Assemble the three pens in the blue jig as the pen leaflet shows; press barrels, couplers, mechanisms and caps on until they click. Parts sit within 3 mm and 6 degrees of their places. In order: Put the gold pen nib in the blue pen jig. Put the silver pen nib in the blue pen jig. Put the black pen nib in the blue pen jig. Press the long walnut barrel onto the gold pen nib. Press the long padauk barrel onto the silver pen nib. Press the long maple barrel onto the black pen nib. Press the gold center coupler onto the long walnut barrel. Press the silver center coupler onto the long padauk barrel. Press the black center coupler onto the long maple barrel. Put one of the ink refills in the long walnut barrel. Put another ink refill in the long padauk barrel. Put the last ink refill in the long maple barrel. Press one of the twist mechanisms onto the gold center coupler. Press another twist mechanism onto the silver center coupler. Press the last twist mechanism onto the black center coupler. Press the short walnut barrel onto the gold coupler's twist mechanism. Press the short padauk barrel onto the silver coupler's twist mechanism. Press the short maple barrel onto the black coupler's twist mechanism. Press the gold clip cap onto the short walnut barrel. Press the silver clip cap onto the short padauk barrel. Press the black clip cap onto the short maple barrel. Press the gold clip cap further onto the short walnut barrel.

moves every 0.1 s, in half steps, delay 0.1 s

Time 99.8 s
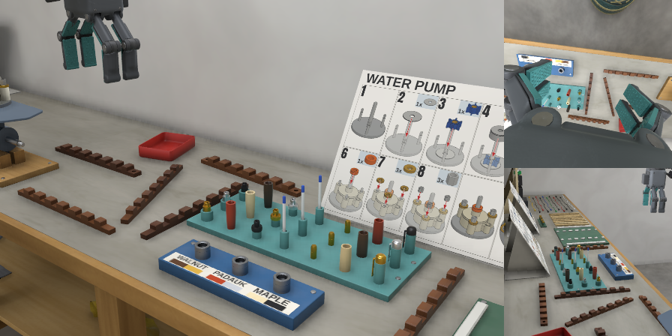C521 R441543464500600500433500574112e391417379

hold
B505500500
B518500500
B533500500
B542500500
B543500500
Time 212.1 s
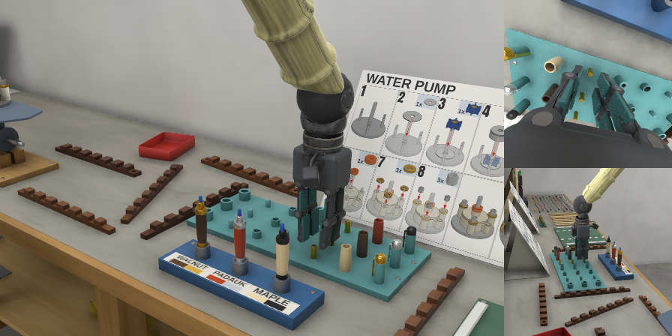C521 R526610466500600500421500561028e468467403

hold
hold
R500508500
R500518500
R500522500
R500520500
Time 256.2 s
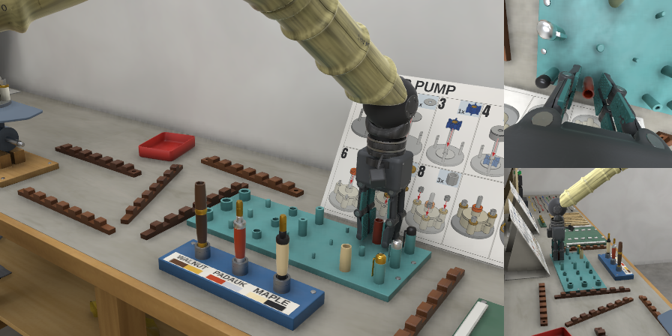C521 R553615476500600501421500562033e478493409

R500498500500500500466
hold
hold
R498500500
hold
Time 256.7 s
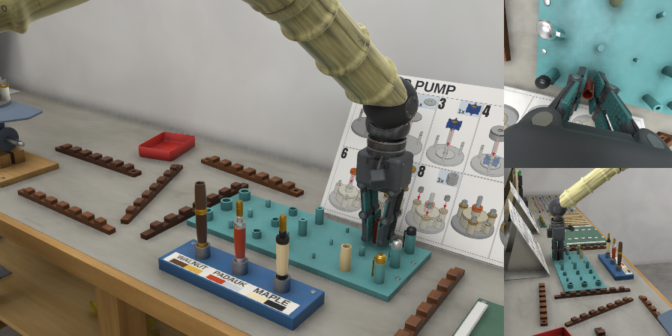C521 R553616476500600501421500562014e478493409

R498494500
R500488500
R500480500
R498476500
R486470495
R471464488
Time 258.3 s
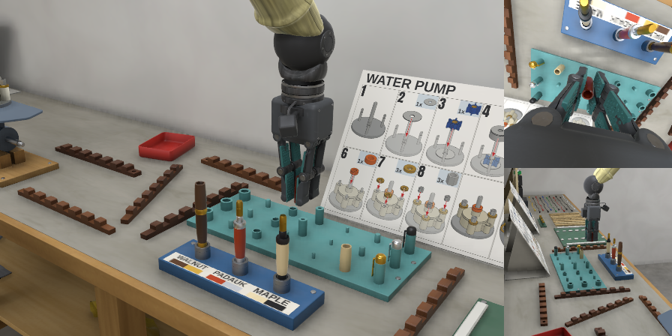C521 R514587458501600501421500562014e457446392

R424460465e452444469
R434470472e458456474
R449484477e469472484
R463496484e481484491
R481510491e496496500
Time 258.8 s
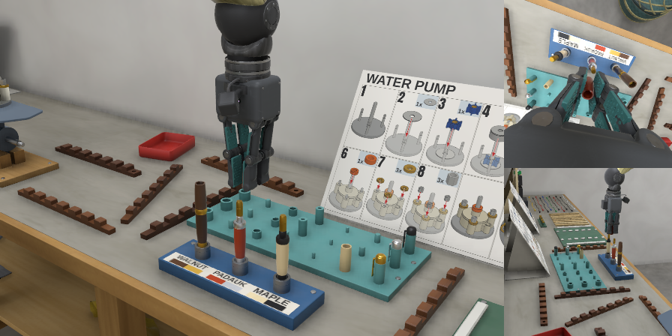C521 R495578449501600501421500562014e444432385

R494516498e504506506
R498516500e506506506
R500508500e504504504
R500502500e502500502
hold
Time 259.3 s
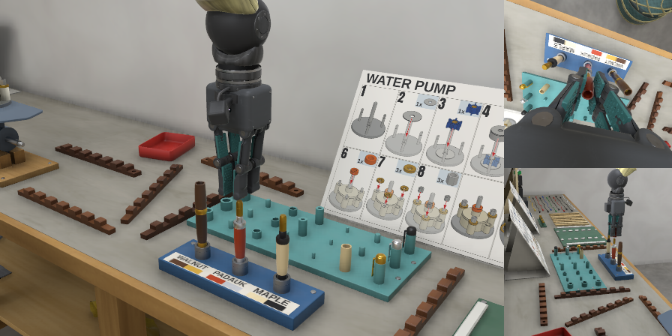C521 R493581448500600500421500562014e444432386

hold
hold
hold
R498504500
R500510500
R500514502
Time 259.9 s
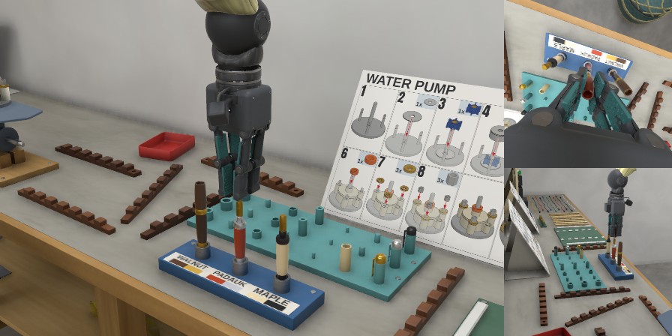C521 R493581448500600500421500562014e444432386

R500514502
R498520500500500498500
R498526498
R500528500
R500526500
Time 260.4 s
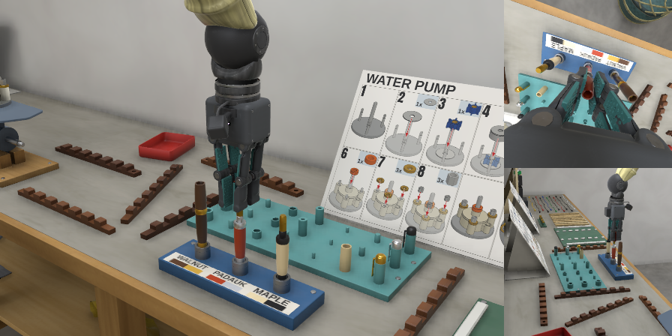C521 R493586448501600500421500562014e446435389

R500522500
R498518500
R500520498
R500522498
R500522498500500502500
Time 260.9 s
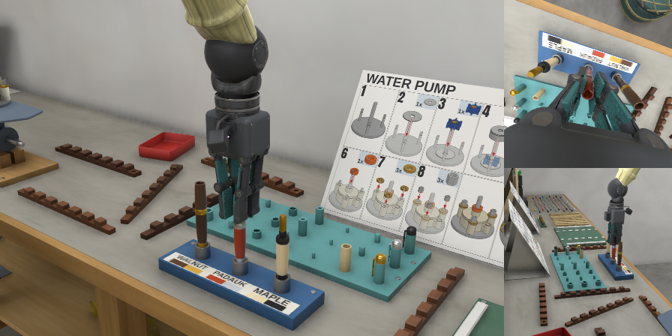C521 R493591448501600501421500562014e448437391

R500518498
hold
hold
R498510500
R498504500
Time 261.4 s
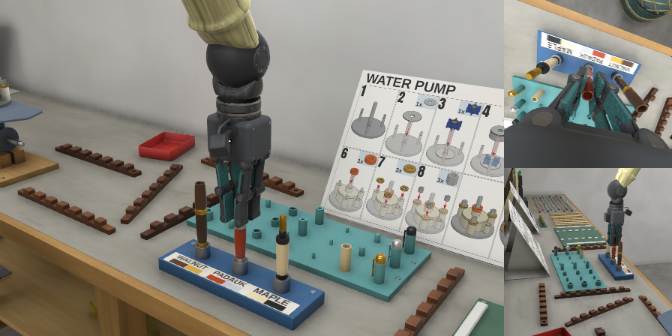C521 R493592448501600501421500562014e449438391

R498502500
R498500500500500500510
R498500500500500500505
hold
R500498500
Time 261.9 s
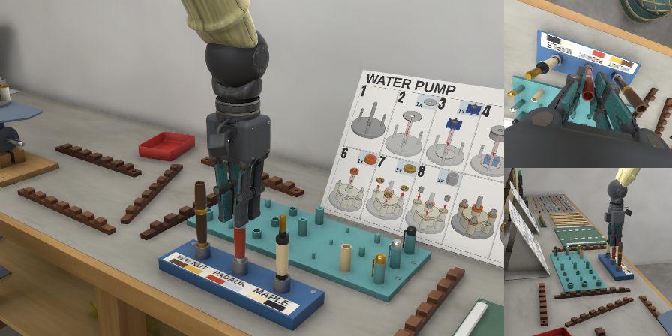C521 R493592448500600501421500562020e448438391

hold
R500494500
R500490500
R498480500
R498470500
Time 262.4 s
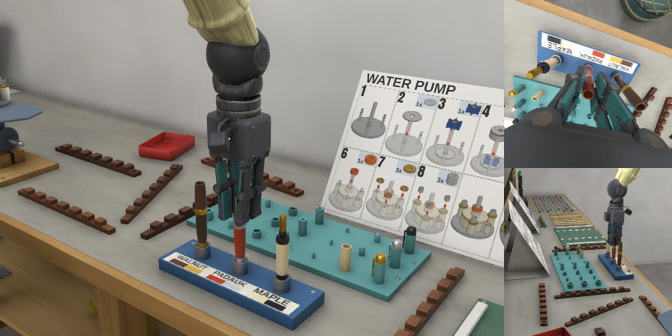C521 R493591448500600501421500562019e448437391

R500456500
R502452500500500500514
R508460502
R518476503
R538494506
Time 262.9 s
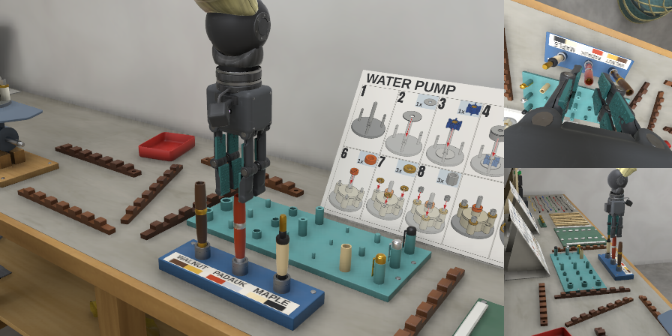C521 R493580448501600501421500561034e444432386

R557508509e536528498
R573522510e548542503
R583532511e553552511
R587538513e555558515
R585540513e555560515
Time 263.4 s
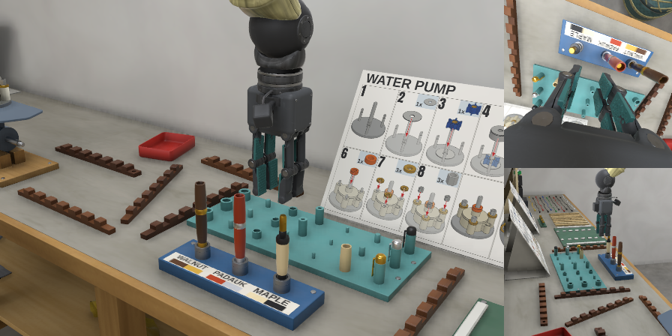C521 R510583450500600501421500562034e454441386

R583542511e553562515
R577546509500500498500e549564515
R563548508
R547548507
R528542504
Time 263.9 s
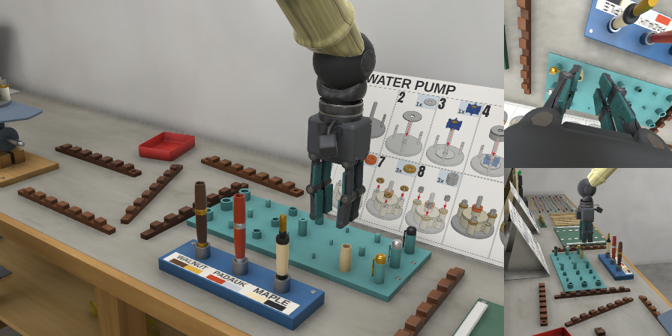C521 R531595453500600500421500562034e468457390

R512536503
R504528502
R500522502
R498512502500500500500
R498506500
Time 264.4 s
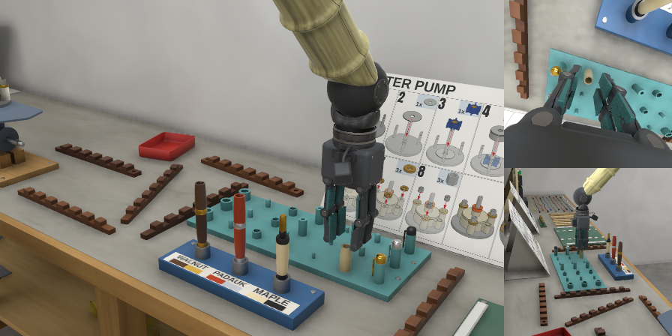C521 R536604453500600500421500562034e472465392

R498504500
hold
hold
hold
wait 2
R500510500
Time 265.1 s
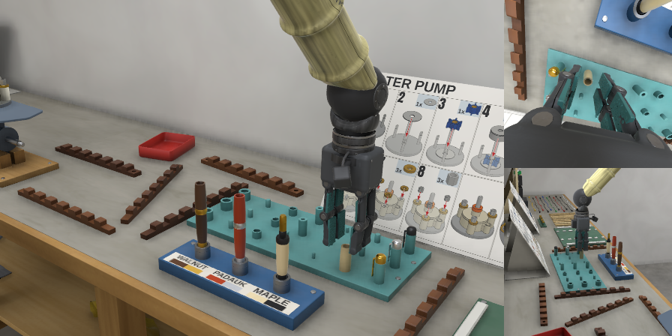C521 R535606454500600500421500562034e472466393

R500520500
R498530500
R498534500
R500532500
R500526500
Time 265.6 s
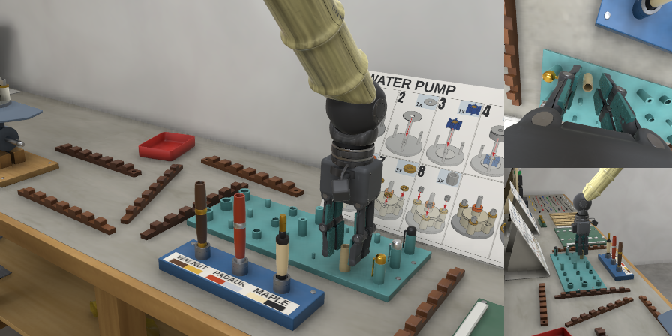C521 R535612454500600500421500562034e474469394

R500514500
R498506500
R498502500
hold
R500500502500500500466
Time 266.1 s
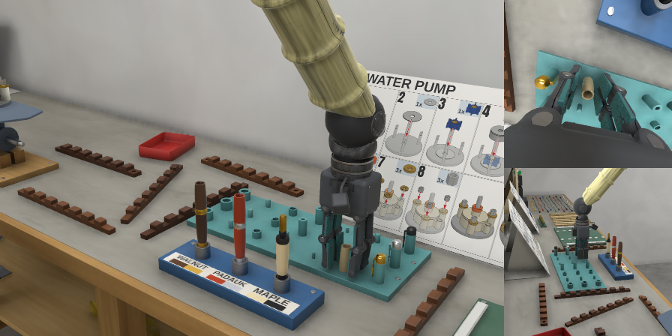C521 R535616453500600500421500562034e475472395

hold
hold
hold
hold
R500494500
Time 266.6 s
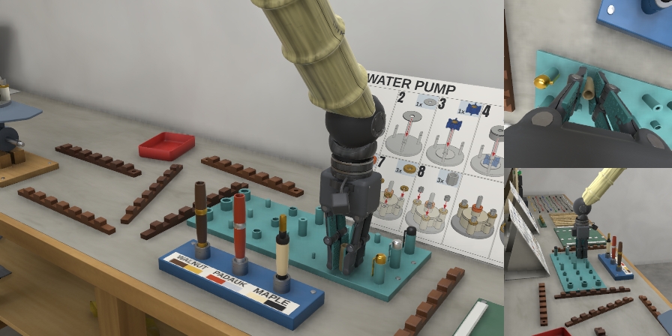C521 R535616454500600500421500562014e475472396

R500488500
R498482500
R498474500
R496464498
R490456493
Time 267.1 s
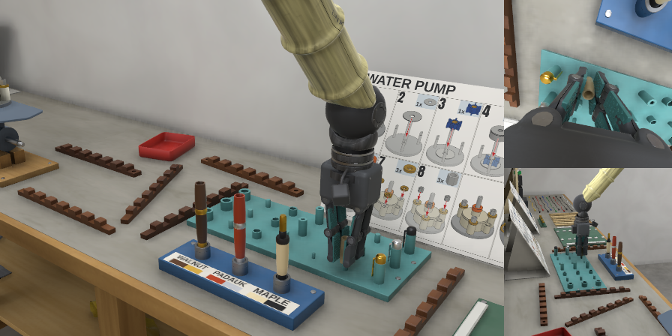C521 R535611454500600500421500562014e474470395

R475442483
R462428476
R450424467
R442424461
R437426460
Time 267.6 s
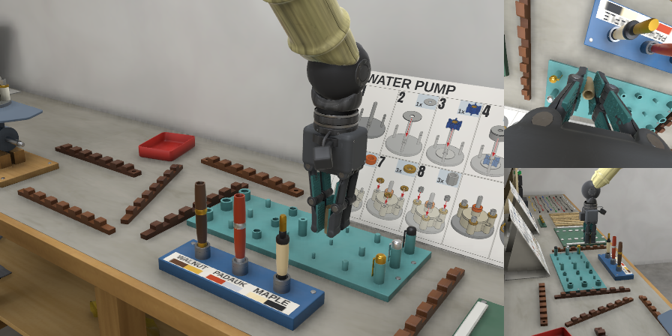C521 R526594447501600501421500562014e466455388

R437432458
R446444461
R452456469e466454462
R462472476
R471488482
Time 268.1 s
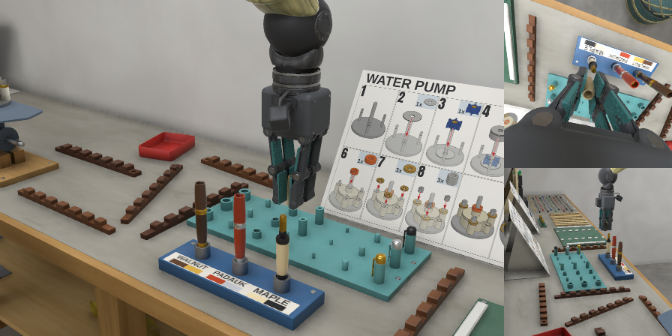C521 R511579438501600501421500562014e453437377

R483504491
R496514498
R500514500
R500508500
hold
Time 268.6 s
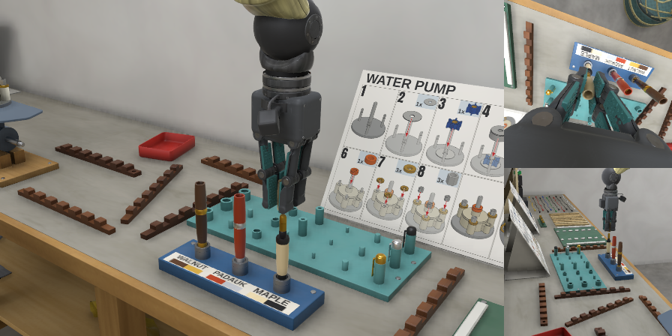C521 R509580436500600500421500562014e452435376

hold
hold
R500502500
hold
hold
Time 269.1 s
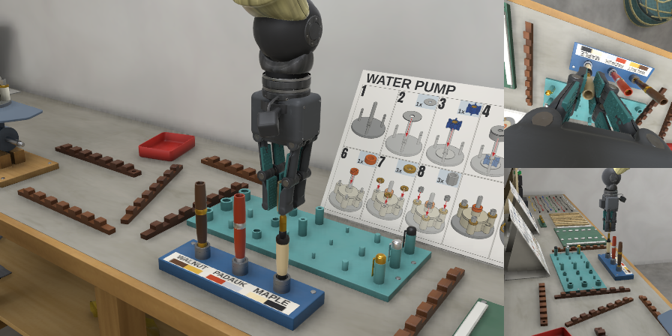C521 R509581436500600500421500562014e452435376

hold
R498504500
R498510500
R500512500500500498500
R500514500
R498520500
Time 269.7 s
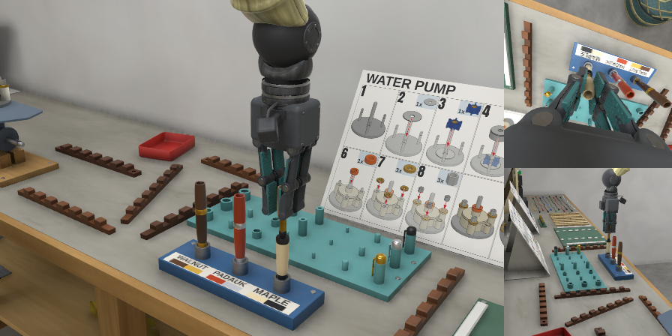C521 R509583436501600500421500562014e453436377

R500526500
R500528500
R500526500
R498520500
R500516500
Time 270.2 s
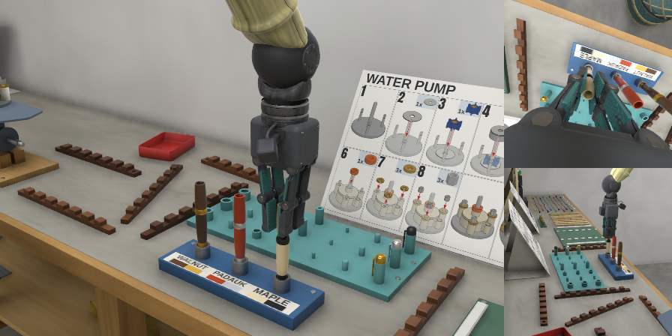C521 R509590436501600500421500562014e455439380

R500520498
R500522498500500502500
R500522498
R500518498
hold
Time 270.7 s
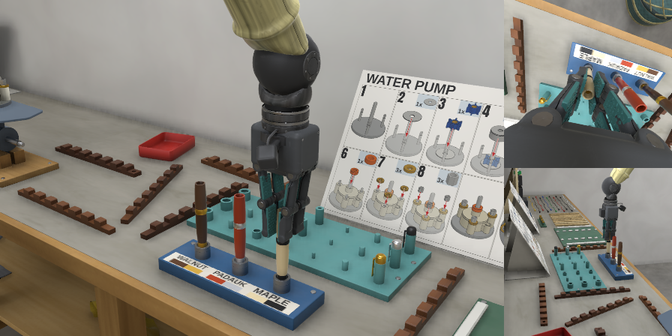C521 R509591436500600501421500562014e457441380

hold
R500512500
R500504500
R500502500
R498500500500500500510
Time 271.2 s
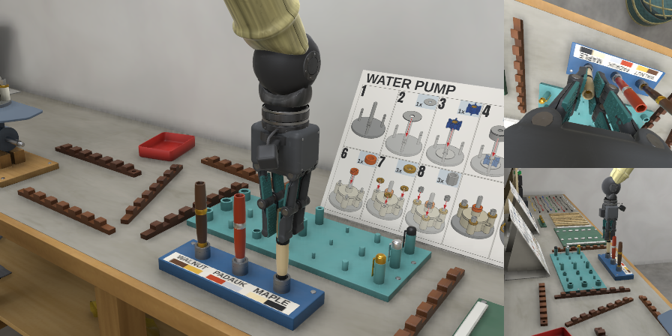C521 R509591436500600500421500562014e457441380

R498500500500500498505
hold
R500498500500500500500
hold
R500494500
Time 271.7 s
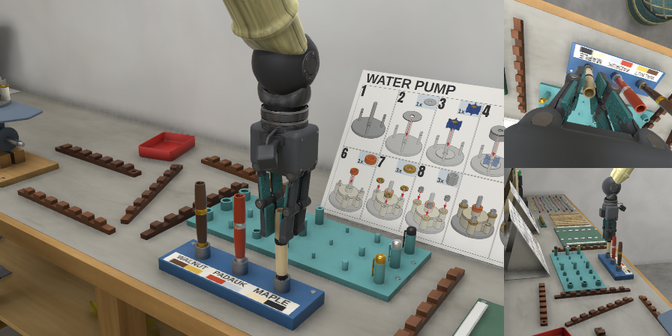C521 R509591436500600500421500562019e456440380

R500490502
R498480502
R498470500
R500458500
R502454500500498500512
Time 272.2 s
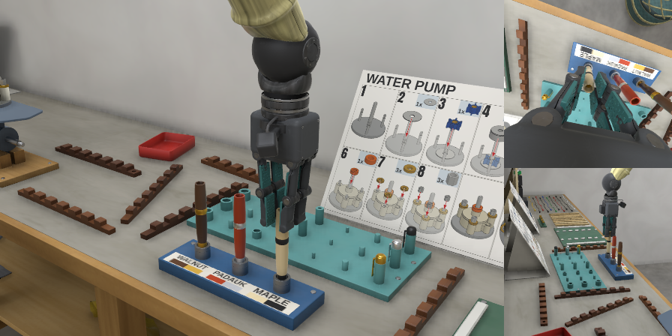C521 R509587436500600500421500562019e454438379

R508462504500484500500
R520476507500466500500
R543496513498444500500
R561514520500424500500
R576530525500412500500
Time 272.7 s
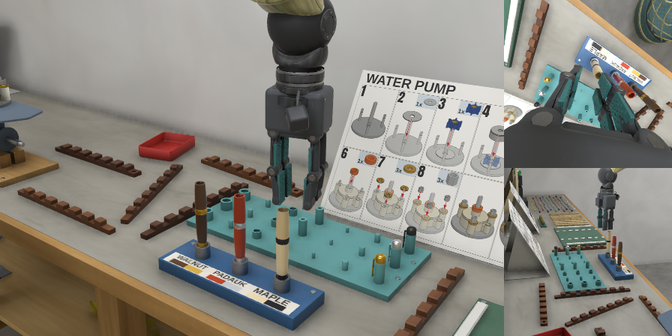C521 R515580438501600500406501533031e457438372

R586540527500408500500
R586546527500406500500
R582550527500408500500
R567552522502414498500e561594486
R551552517502424498500
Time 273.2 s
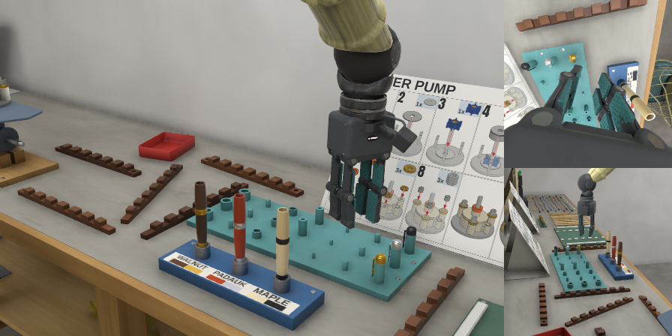C521 R538591445499600499413499450031e478462366

R533548512502444498500
R517540509502464498500
R504532504502482498500
R498522502
R498512500
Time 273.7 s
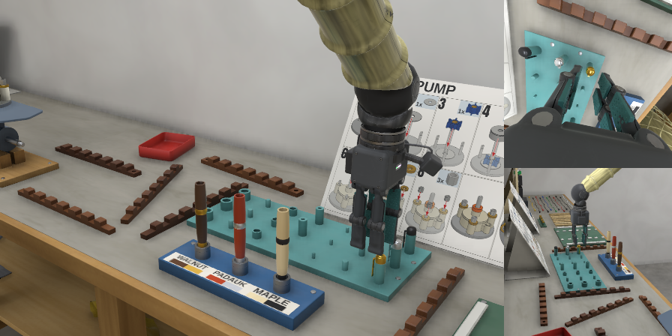C521 R544603446500600500439500421031e486477365

R498506502500500500500
hold
hold
R500500500
hold
R498500500
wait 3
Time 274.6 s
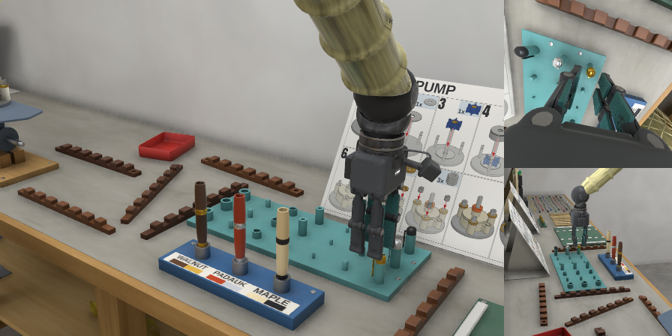C521 R544604447500600500439500421031e487478366

hold
R500506500
R500512500
R498516500
R498516500
R498510500
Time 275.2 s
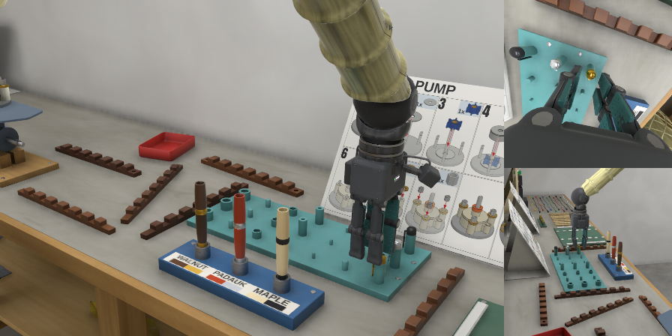C521 R544607446500600500439500421031e487480366

R500504500500500498468
hold
hold
hold
hold
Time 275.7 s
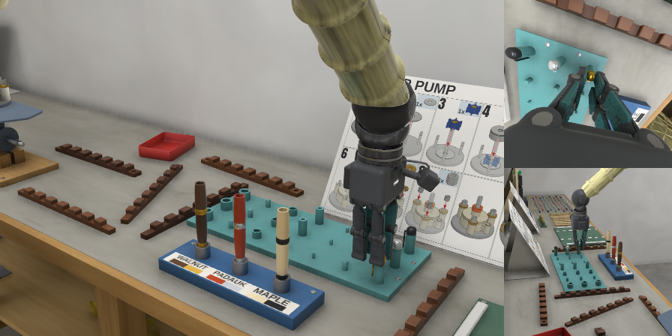C521 R544608446501600500439501421015e487480367

R498494500
R498488500
R500480500
R500472500
R498464500
R496458500500504500500
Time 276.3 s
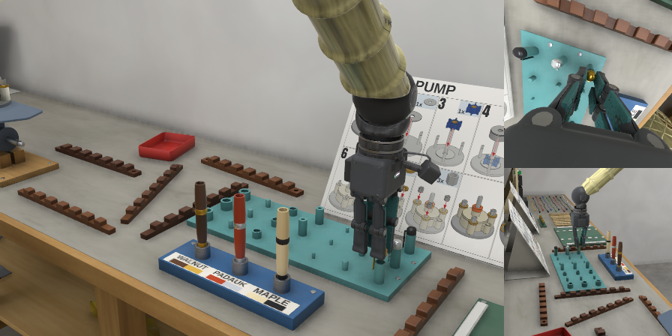C521 R544605446501600500439501421015e486478366

R492456502500518500500
R484456505500534502500e484466497
R466452508500558502500e472450508
R448450509500580500500e457432523
R433452512498592500500
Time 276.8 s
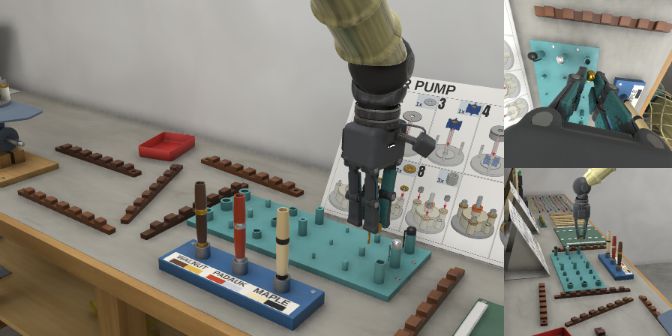C521 R541593447500600501420501440015e482469365

R425456515498596500500
R423462515500598502500
R423466513500600502500
R421466513500600502500
R419466515498600500500
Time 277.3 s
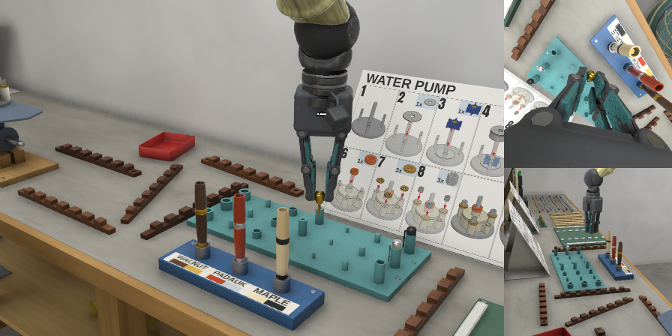C521 R521582451501600501403500525015e464447377

R419466515498600500500
R421466515500598502500
R423468513500598502500
R425470511500600502500
R427476512500598500500e397470560
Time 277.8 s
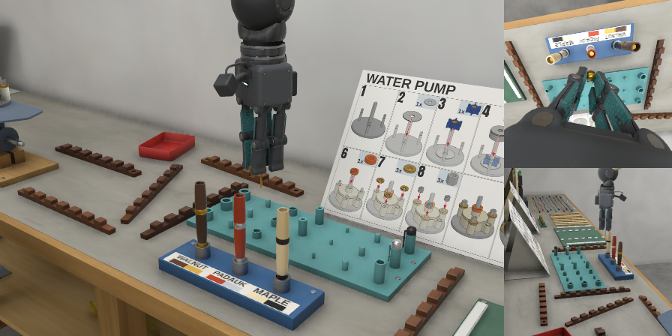C521 R500573454501600501463500593015e437431395

R433482514500598500500e401480560
R445492511500590500500
R454504507500580502500
R468516506500558502500
R480526503500536500500
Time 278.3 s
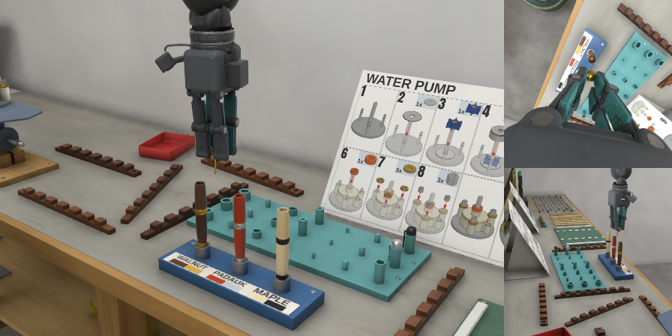C521 R483570457501600500547499588015e411427411

R492534500500518500500
R498534500
R500524500
R498512500
R498504500
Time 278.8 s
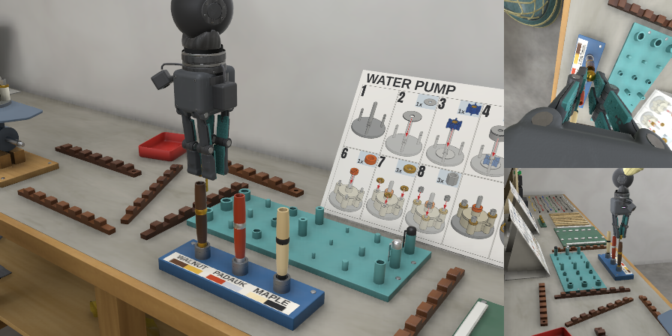C521 R480577458500600500561500579015e411430417

R498502500
hold
hold
hold
hold
R500500500
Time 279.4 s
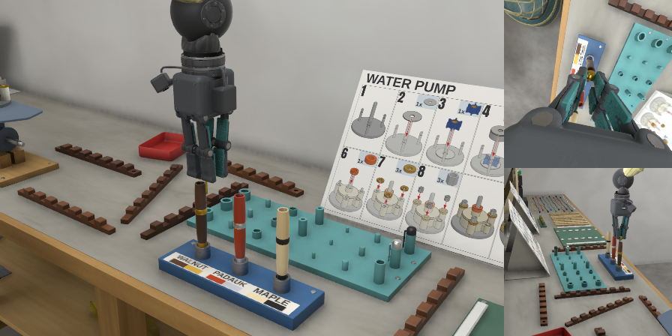C521 R480578458501600500561499579015e411430418

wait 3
R498502502
R498506502
R498510502500500502500
R498512500
R500514500
R500514500
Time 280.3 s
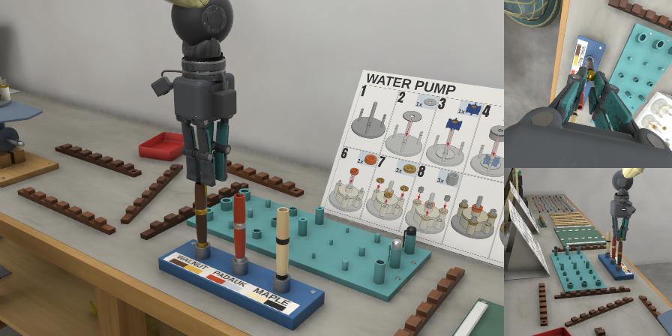C521 R480580458500600500561500579015e413431418

R500514500498500498500
R500514498
R498518500
R500518500
R500518498
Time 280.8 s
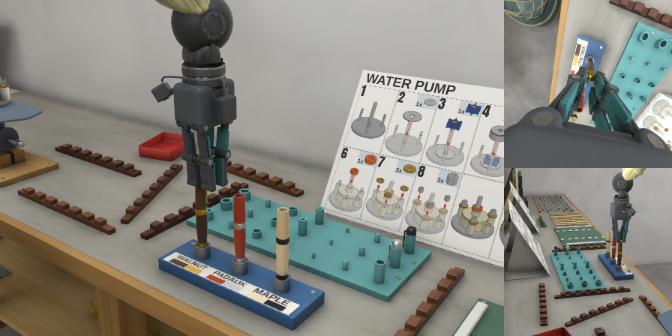C521 R480582458500600500561500579015e414433419

hold
hold
hold
R498506502
R498500504496500500500
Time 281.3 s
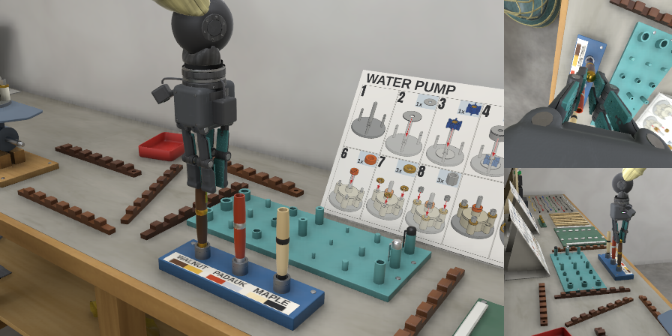C521 R480582458500600500561500579015e414433419

R498498504
R498498504496500498500
R500500502
R500502500
R500504496502500502500
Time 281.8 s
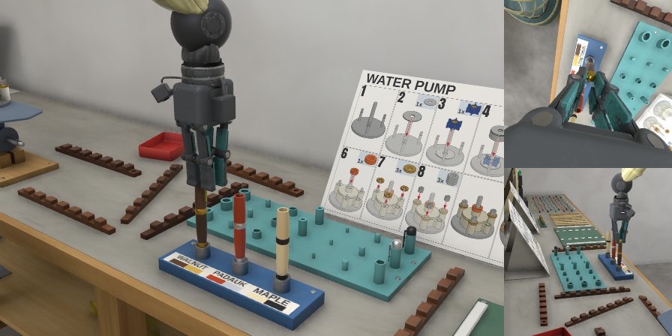C521 R480582459501600497561502579015e411434422

R500504494504500502510
R500504496504500500503
hold
R500498500
hold
